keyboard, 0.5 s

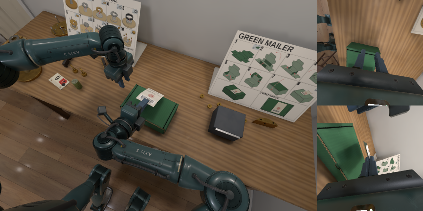R -37 486 242, 44 38 82, 18 -93 33, 0. L -128 511 353, -1 100 0, 47 0 88, 28. Base. Camera 648, 3 90 43, 100 -3 0

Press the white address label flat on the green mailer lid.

R> d1 f20 w3 L> d9 s5
